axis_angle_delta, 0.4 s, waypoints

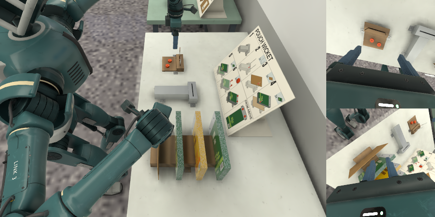R 373 -263 237, 9 55 -83, 48 71 52, 30. L 529 238 182, 0 -1 -100, -13 -99 1, 105. Base. Camera 340 -590 762, 9 59 -80, 99 -16 -1

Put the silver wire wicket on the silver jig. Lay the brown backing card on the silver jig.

right position: -0.6 -3.2 -3.1; rotation: 0.24 0.57 -0.78 45.8
left position: 3.2 1.3 -4.1; rotation: 0.15 -0.18 -0.97 1.4
